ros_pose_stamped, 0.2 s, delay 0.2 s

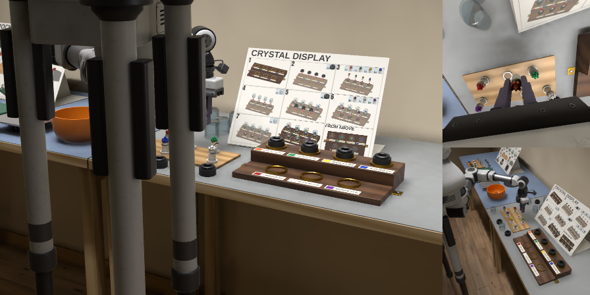R 700 -25 894, 1 0 -100, -27 -96 0, 20. Base. Camera -992 -513 1355, 93 24 -29, 25 -97 0
pose: {position: {x: 0.7002, y: -0.0249, z: 0.8944}, orientation: {x: -0.991, y: 0.134, z: -0.005, w: 0.000}}
gripper: {position: 0.0204}
base: {forward: 0.0000, left: 0.0000, turn_left: 0.000}

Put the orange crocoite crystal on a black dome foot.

pose: {position: {x: 0.6935, y: -0.1173, z: 0.9202}, orientation: {x: -0.991, y: 0.134, z: -0.004, w: 0.000}}
gripper: {position: 0.0169}
base: {forward: 0.0000, left: 0.0001, turn_left: 0.000}
